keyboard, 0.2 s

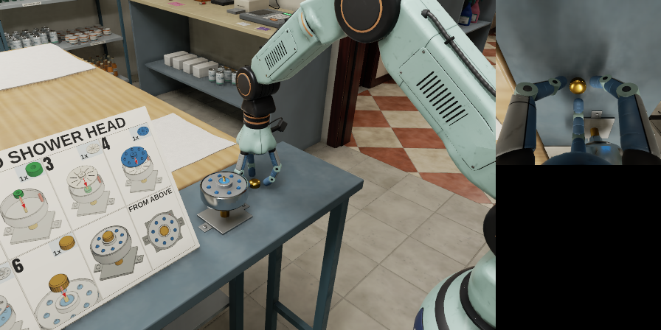R 25 567 852, 0 100 -1, 25 -1 -97, 41, tips 0 -28 146, 24 14 147, -24 14 147. Base. Camera 590, 1 53 85, 100 -1 0

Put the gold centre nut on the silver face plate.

> f6 x1
